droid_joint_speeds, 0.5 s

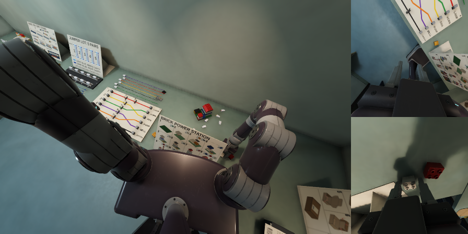R joints 20 63 36 83 8 19 -1, 290 -263 24, -31 16 -94, -46 -89 0, 46. L joints 61 -2 13 126 0 43 -31, 193 424 400, 0 0 -100, 50 -87 0, 38. Torso joints 847. Base. Head 12 60. Camera 7 14 926, 49 10 -87, 21 -98 0

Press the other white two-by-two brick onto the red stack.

[-0.03, -0.02, -0.03, 0.00, -0.07, 0.05, 0.03, 0.78, 0.00, 0.00, 0.00, 0.00, 0.00, 0.00, 0.00, 0.59, 0.000, 0.000, 0.000, 0.000, 0.00, 0.00]
